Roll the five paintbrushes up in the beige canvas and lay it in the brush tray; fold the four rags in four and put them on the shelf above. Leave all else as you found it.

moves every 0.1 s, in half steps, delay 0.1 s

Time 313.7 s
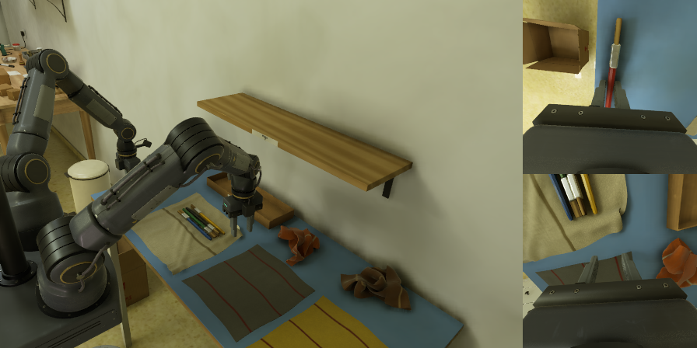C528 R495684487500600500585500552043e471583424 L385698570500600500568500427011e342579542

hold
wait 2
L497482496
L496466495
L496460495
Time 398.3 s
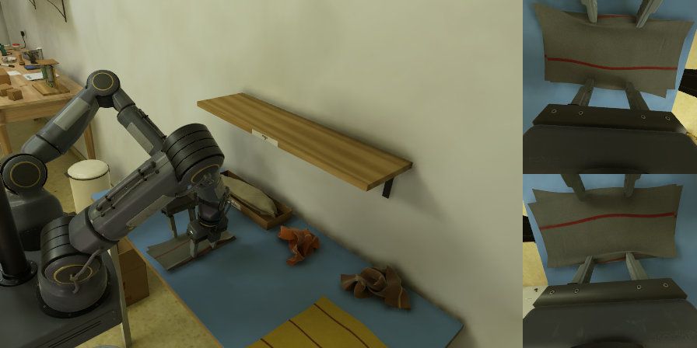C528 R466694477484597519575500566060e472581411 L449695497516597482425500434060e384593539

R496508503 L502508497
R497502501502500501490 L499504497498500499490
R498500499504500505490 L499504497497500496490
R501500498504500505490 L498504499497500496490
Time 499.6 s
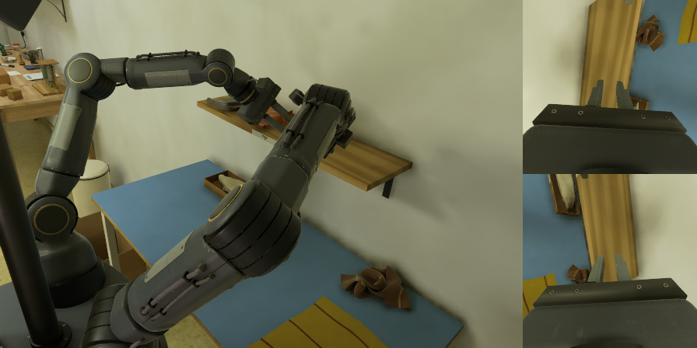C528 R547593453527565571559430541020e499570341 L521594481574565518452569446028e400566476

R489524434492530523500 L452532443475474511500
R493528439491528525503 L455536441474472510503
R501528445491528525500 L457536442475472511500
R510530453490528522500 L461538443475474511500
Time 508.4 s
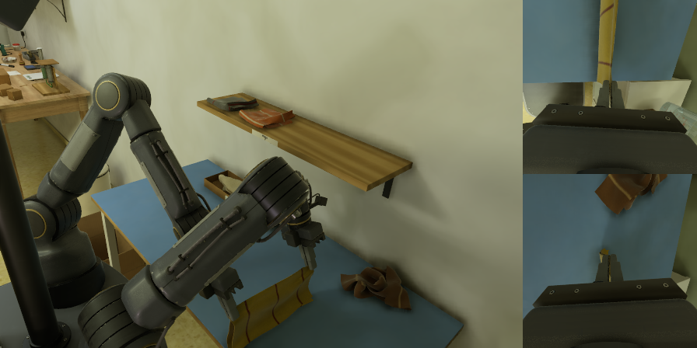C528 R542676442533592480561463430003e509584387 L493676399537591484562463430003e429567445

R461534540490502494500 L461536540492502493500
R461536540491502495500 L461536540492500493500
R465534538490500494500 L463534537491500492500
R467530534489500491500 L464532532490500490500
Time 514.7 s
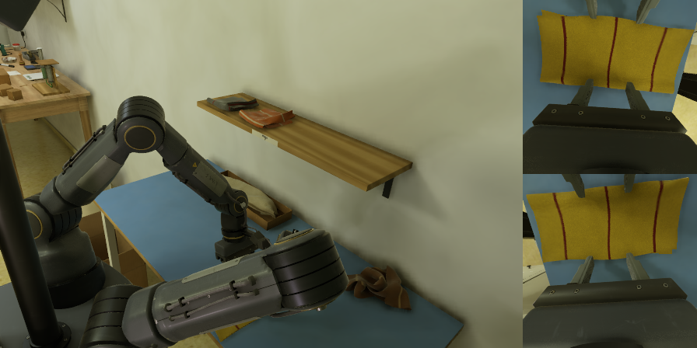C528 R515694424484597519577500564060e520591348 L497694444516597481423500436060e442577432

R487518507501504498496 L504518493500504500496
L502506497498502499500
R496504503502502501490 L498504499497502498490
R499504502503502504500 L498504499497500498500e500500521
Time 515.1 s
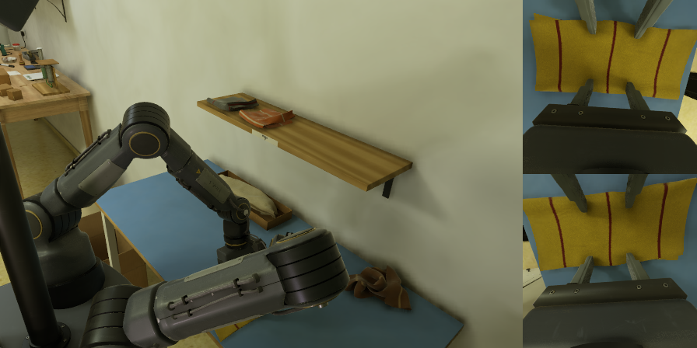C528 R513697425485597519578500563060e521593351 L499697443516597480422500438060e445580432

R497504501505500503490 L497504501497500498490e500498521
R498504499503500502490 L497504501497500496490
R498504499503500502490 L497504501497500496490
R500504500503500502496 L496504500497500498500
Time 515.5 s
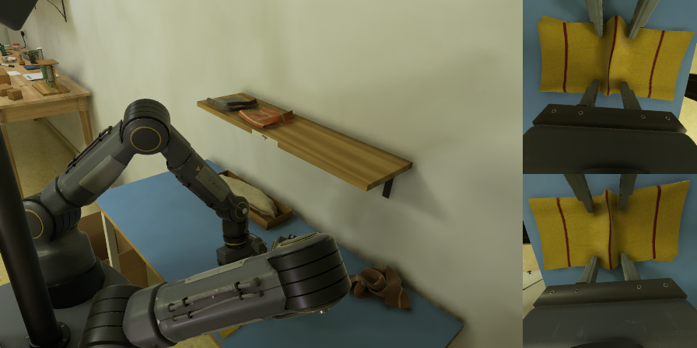C528 R513697425483596522578500562040e522594349 L499696443518596478422500438037e444579435

R500504500503500502490 L497504501495500497493
R500504500503500502500
R498504499505500503494 L497504501497500498494
L496504500497500496500
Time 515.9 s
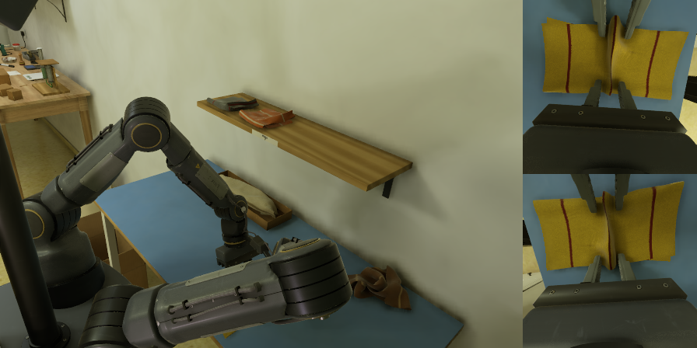C528 R513696425481595524578500562026e522595348 L499696443519595476421500438026e444579438

R498504499503500502493 L496504500497500496493
R498504499503500502500 L496504500497500498500
R500504500503500502494 L497504501497500498493
R500504500503500502500 L497502501497500498500
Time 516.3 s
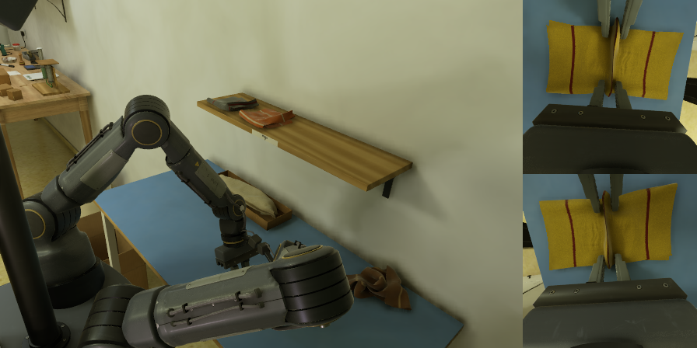C528 R513696425479594526578500562019e522596346 L499696443521594474421500438019e443578440

R500504500503500502493 L497502501497498498494
R498504499503500502493 L497504501497500498494
R498504499503500502500 L497502501497500496500
R498504499503500502500 L496502500497500496500
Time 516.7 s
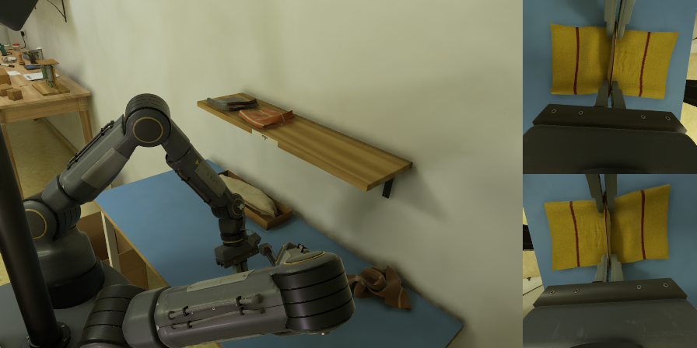C528 R513696425477593529578500562005e523597344 L499696443523593471421500438006e443578443

R498502499503500502500 L496504500497500498500
hold
hold
hold
R497486501500498500500 L495486502500498500500
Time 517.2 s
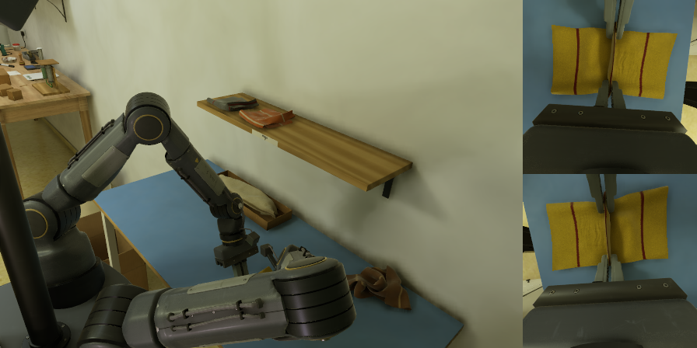C528 R513696425476592531578500562005e523598342 L499696443524592469421500438006e443578445

R497468501 L495468502500496500500
R497454501500496500500 L496452503
R499448502500496500500 L496448503500496500495
R501444503500496500500 L498444503
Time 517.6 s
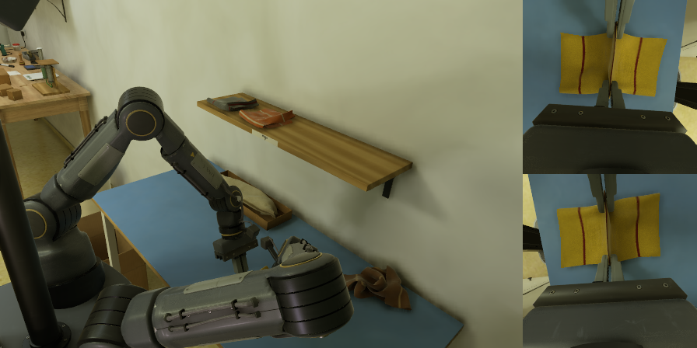C528 R513690425475592530577500564004e521596341 L498689443525592470423500437004e439575443

R501440503500496500500 L496442503500496500500
R501440503500496500500 L496440503
R502436505501496498500e485482489 L497436505501496498500
R504432509506498494500 L499430511506498494500
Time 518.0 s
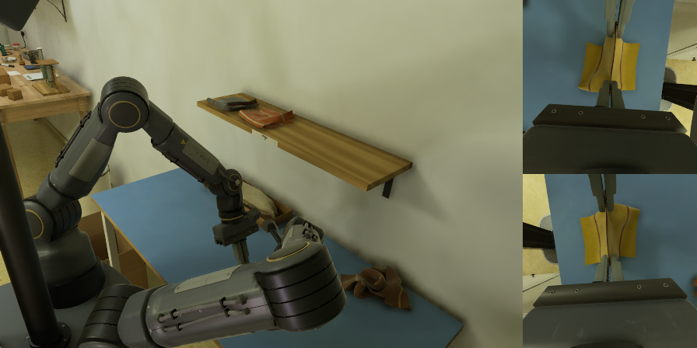C528 R513677426474592530575500566004e517590339 L498677443526592471424500434003e433569439

R506428515509500489500 L501428514510500490500
R506422522511500485500 L503422523512500486500e448470494
R507414529512500486500 L506414531512500486500
R507412532512500486500 L508412534512500486500
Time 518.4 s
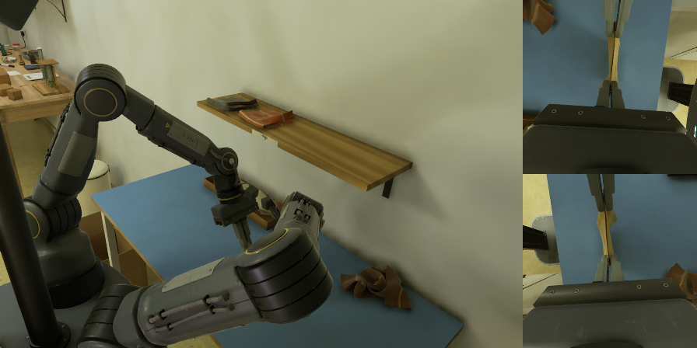C528 R515661430482592536575489566004e511583337 L500661447533591477425511434003e423562436

R510414531512500486500 L509414533513500485500e457482483
R509412533514500483500 L509412533514500483500e459484475
R507412532514500483500 L505412532516500484500e464488466
R507410532515500481500 L505412532516500484500e467488470
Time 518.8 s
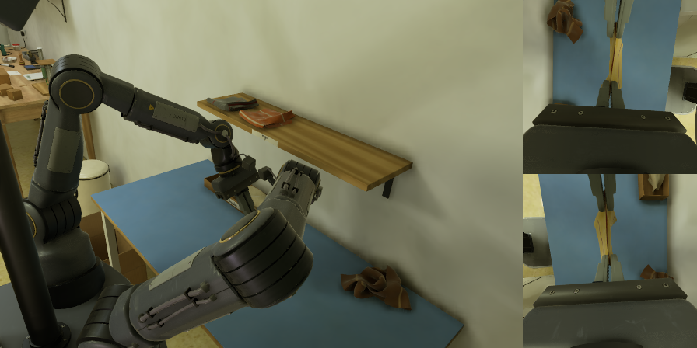C528 R517643437492589544573475564004e504577336 L502643454543589486427525436003e413558433

R507412532516500484500 L506414533514500483500e470492472
R506412533516500484500 L505412535514498483500e473494478
R506412533514500483500 L505410535516500484500e477496476
R508410534515500481500 L507410536517500482500e479496484
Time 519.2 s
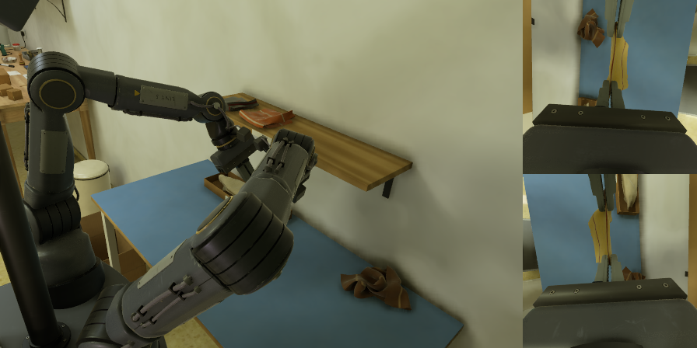C528 R519627443500585553569461561004e498572336 L503627460553585494431539439003e406556427

R510412535515500481500 L509414537517500482500e485498485
R511412538517500482500 L508414539514500483500e492498486
R511412541517502482500 L508412539514500483500
R511410541517502482500 L509410542518500480500
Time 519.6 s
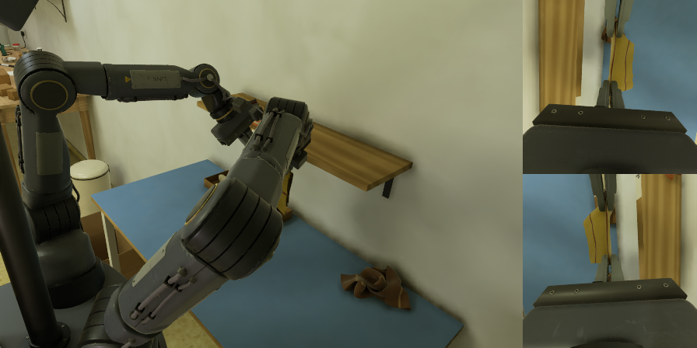C528 R521605452512576563562444555004e495569338 L506605469564577504437555445003e403555424

R511404545516500479500 L510404547519500479500
R514400549519500479500 L514400549519498479500e503502502
R516408548520500477500 L516408550519498479500e511504501
R521422548520500477500 L520422550520500477500e510502510
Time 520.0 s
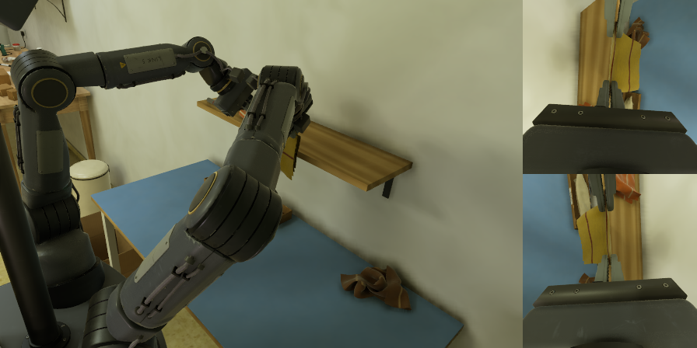C528 R524586461523565572553430547004e495567344 L509586479574565514447570453003e402555425

R523442549519500479500 L522442551517500478500
R528466552516502484500 L528466552514500483500
R534482554511502488500 L534482554511500488500
R542490556509500489500 L541490557509500489500
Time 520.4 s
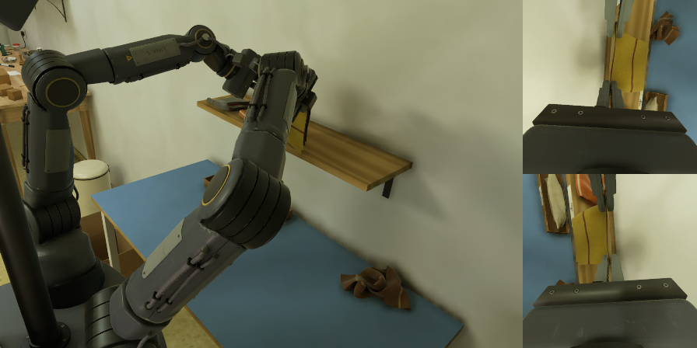C528 R530575472531553579543418538004e498568351 L515575490582553521457582462003e405555428

R547492559508500491500 L545492559509500489500
R547494559508500491500e533530560 L546494558508500491500
R548494557509500489500e529532558 L546496558508500491500
R546496549509500491500e522528551 L544498552508500491500
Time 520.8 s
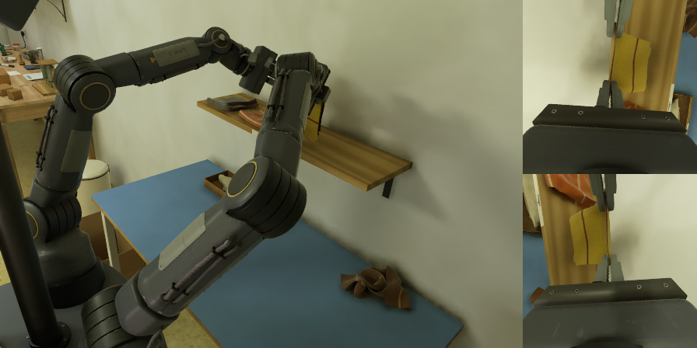C528 R540574485534546582537413534004e505573364 L525573502586546523462587467003e415559436

R544494545509502491500e518526549 L542498549508498491500
R539496540506502494500 L540498543504498493500
R540498539 L539500540503500495500
R541502537501500498500 L540506539
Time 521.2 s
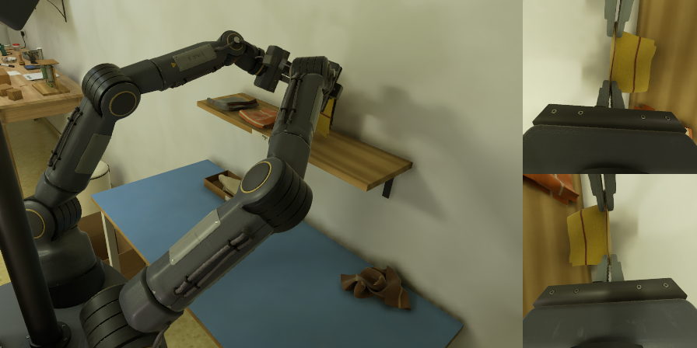C528 R550573495536541584533410529004e509579374 L534573512588541526467590471003e425564444

R539504536 L538508538
R535506531502500497500 L533508535
R528506527 L527508529499500497500
R521506519 L520508521
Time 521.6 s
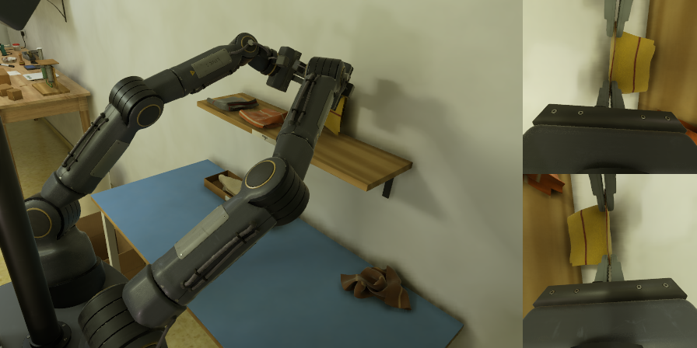C528 R558575503536540584532410529004e510585386 L543574520588540526467590472003e434573453

R512508511 L511510513
R503510502499502502500 L501512503
R497510494498502503500 L495512497498500503500
R490512490498502503500 L489512491495500504500
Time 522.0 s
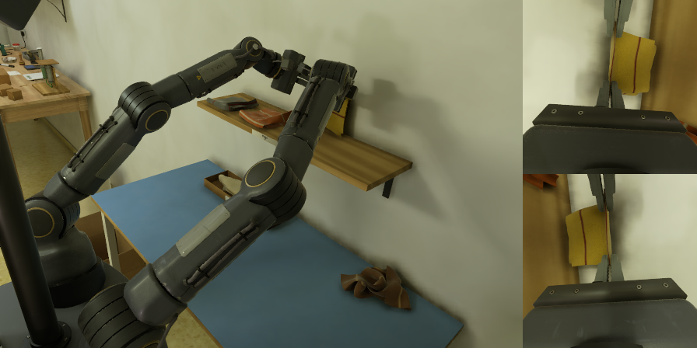C528 R561577505536540584533410529004e509587392 L545577522588539525468590471003e437577457

R487516486495500504500 L485518489495500504500
R484518484495500504500 L481520485495500504500
R480520482495500504500 L479522484496498507500
R478526478494500506500 L476524482496498507500
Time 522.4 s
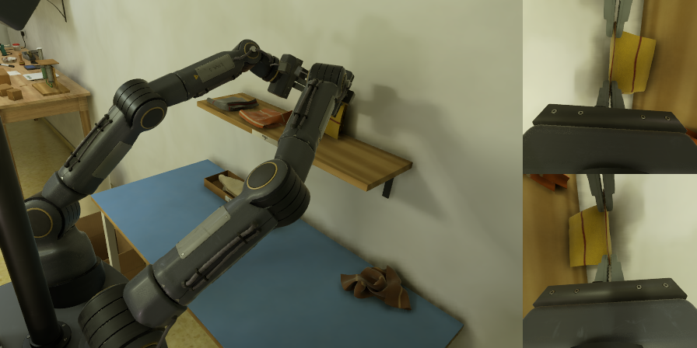C528 R558581503535544583536412532004e510586388 L542581520587544524465588468003e436574455

R474528476494500506500 L475528479494500506500
R471534474494500506500 L470534476494500506500
R467536472493500508500e507496463 L466538474493500508500
R467536470493500508500 L466536471493500508500
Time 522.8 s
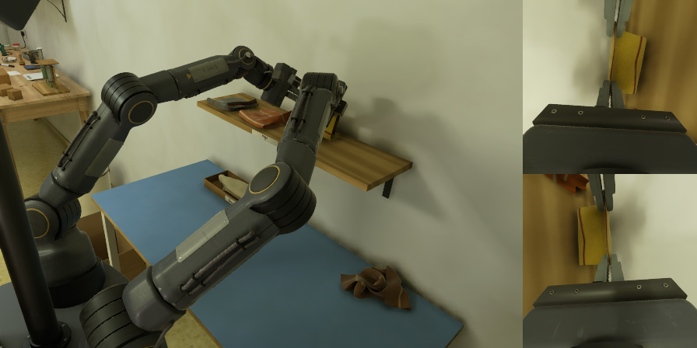C528 R554586499533548581539415535004e512584380 L538587516585548522461585465003e432570449

R468536471493500508500 L467534472495500509500
R469532473493500508500 L468530475495500509500
R472528477493500508500 L472526477494500506500
R473524478494500506500 L472524480494500506500e481488494
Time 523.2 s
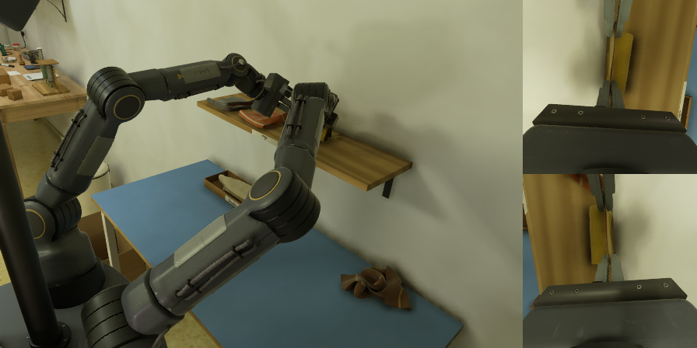C528 R547595493530554579544419539004e512582373 L531595510582554520456581461003e427566444

R476522477494500506500 L474522481494500506500e485490494
R475520479494500506500 L476520482493500508500e489492491
R475520479494500506500 L477518480493500508500
R477518480494500506500 L476518482496500507500
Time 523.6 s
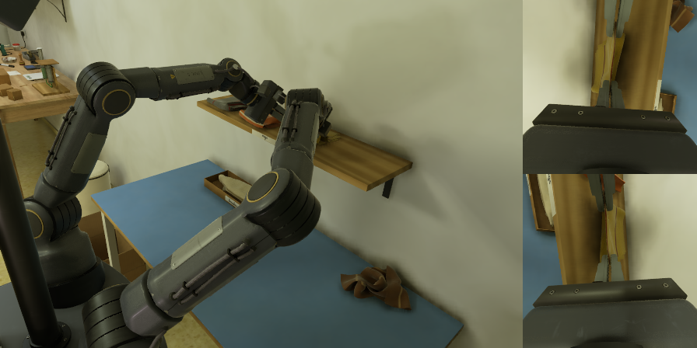C528 R542600488528558577547422542004e511580368 L527600506579558517452577458003e423563442

R480514482494500506500 L479514484497500505500
R486508488495500504500 L487508490496500503500
L493502496
L496500500499500502500
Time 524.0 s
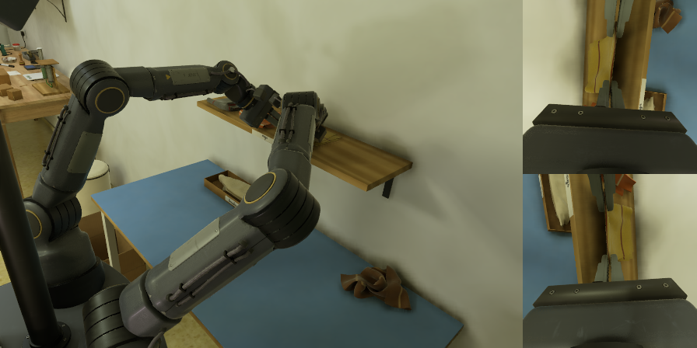C528 R539602486525561575550425544004e511579365 L524602503578561516450575456003e421562440

hold
hold
R498498499500500500504 L497498501500500500510
L496496500500500500505
R497498496500500500509 L496496500500500500510
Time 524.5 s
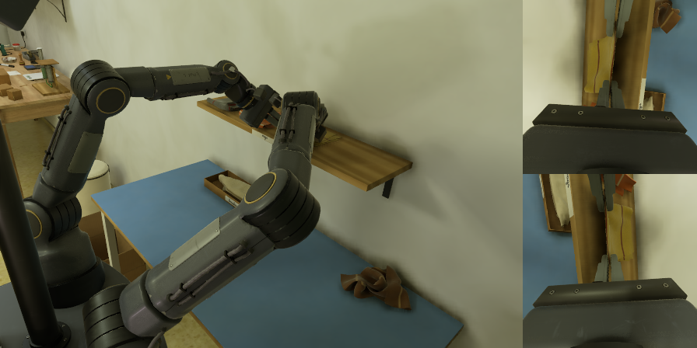C528 R539603486525562575550426544004e511579366 L523603503577562515450574456003e421562440

R496496495 L494496499
R496494495500500500507 L495496497500500500517
R496494495 L492494498
R495492493 L490494497
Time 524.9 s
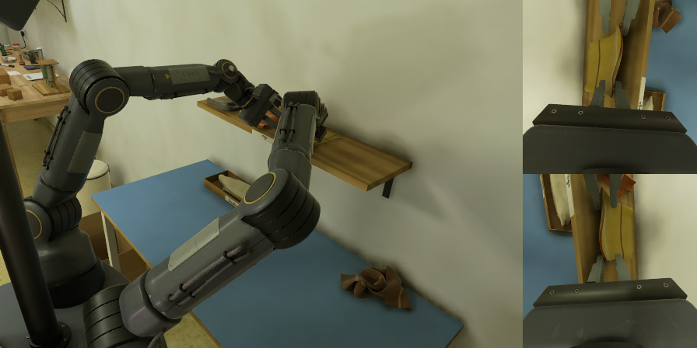C528 R539602485525562575551426544020e510579365 L523602503577562516450574456020e421561440

R493488487 L485490498
R494484483 L480484498
R491476475 L472474496
R488470468 L464468494
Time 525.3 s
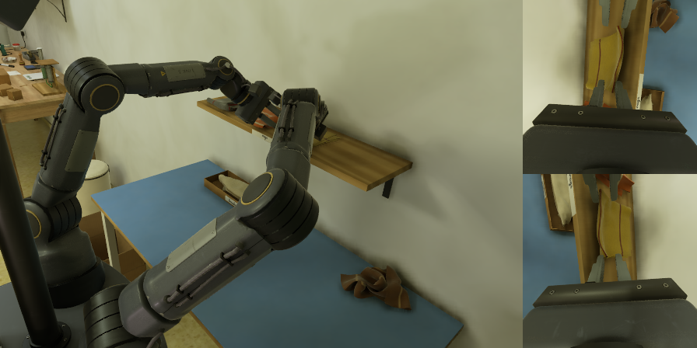C528 R538600482525562575551426544020e510578363 L520600503577562516450574456020e418560440

R486460460 L457462492
R487462458e488488468 L456462493
R488474473e493496480 L471474495
R494490490 L489490499
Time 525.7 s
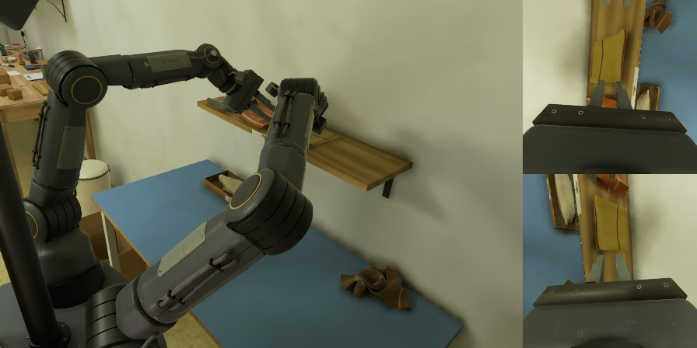C528 R536593475525561575550426544020e506574356 L512593502577562516450574456020e411557438

hold
hold
hold
hold
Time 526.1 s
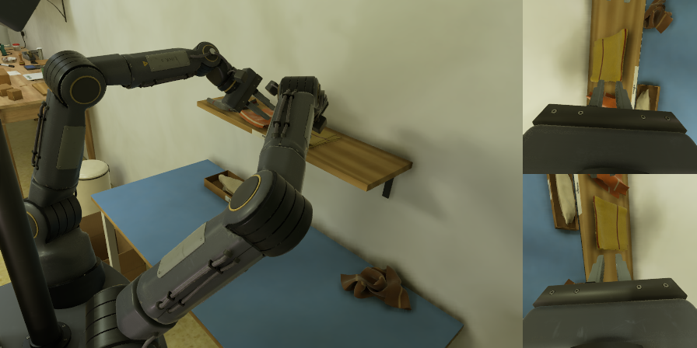C528 R536592474525562575551426544020e506574355 L511592502577562516450574455020e410557438

L497498498
R497498496 L497498496
hold
R497498498 L497498498
hold
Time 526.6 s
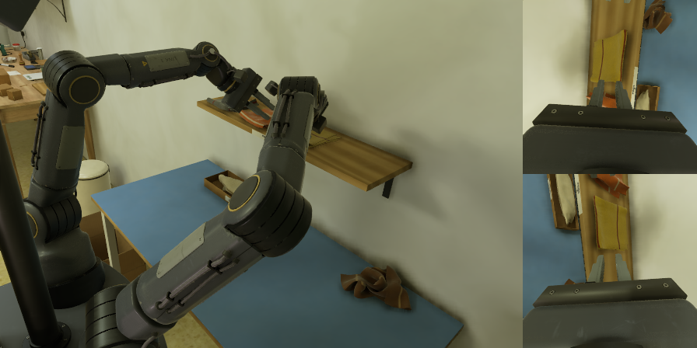C528 R536592473525562575551426544020e506574355 L511592501577562516450574456020e410557437

hold
R492500466498498508503 L474502472488490500504
R485500432495496520505 L451508445477480503506
R483498412497494526500 L441510426472476505500
R482500419497492526500 L449516432472476505508
